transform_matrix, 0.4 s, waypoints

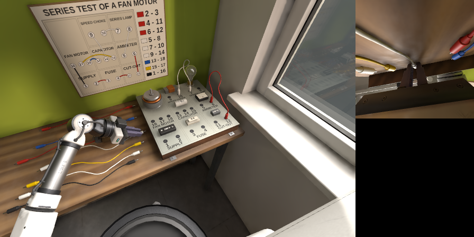R 700 -18 15, 9 -76 -64, 99 12 0, 11. Base. Camera 243 -28 566, 63 -24 -74, -35 -94 0
matrix: -0.074 0.993 0.090 0.700 0.635 0.116 -0.764 -0.018 -0.769 0.001 -0.639 0.015; gripper: 0.011
base: 0.000 0.000 0.000

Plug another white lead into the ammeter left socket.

matrix: 0.035 0.999 -0.025 0.701 0.755 -0.043 -0.655 -0.036 -0.655 0.004 -0.755 0.067; gripper: 0.000
